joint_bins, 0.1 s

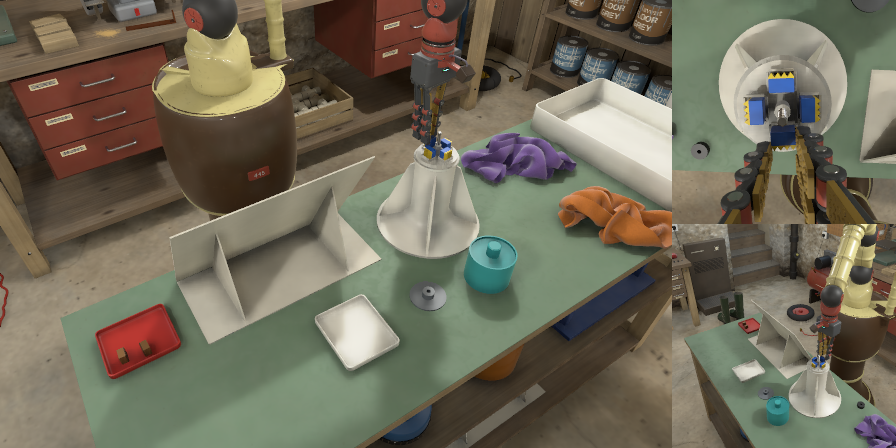R joints -30 14 27 90 0 49 -156, 528 285 1026, 0 0 -100, 11 -99 0, 21. Torso joints 257. Camera 1241 -362 1637, -63 36 -68, 51 86 -2

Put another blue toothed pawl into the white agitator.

128 128 128 128 128 127 128 0 128
